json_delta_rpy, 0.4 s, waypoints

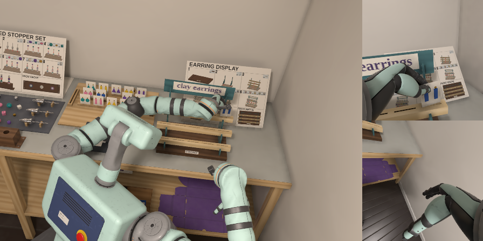R 356 -351 195, -23 13 -97, 84 -48 -26, 81, tips 13 -10 103, 18 89 104, 3 90 105. L 781 -35 205, 65 -30 -70, -62 -75 -25, 0, tips 14 -36 104, 17 -45 106, 3 -45 105. Base. Camera -275 -558 1089, 62 44 -65, 65 -75 11

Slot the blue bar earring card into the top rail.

{"right": {"position": {"x": 0.9, "y": 0.0, "z": -0.2}, "rotation": {"roll": 0.0, "pitch": 0.1, "yaw": 0.0}}, "left": {"position": {"x": 1.7, "y": -1.4, "z": -7.8}, "rotation": {"roll": -1.5, "pitch": 2.7, "yaw": 4.0}, "thumb": {"thumb_x": -3.1, "thumb_y": -8.9, "thumb_z": -3.6}, "index": {"index_x": -0.8, "index_y": 9.8, "index_z": -3.8}, "middle": {"middle_x": 0.3, "middle_y": 4.4, "middle_z": -2.0}}, "base": {"forward": -0.1, "left": 0.0, "turn_left": 0.0}}
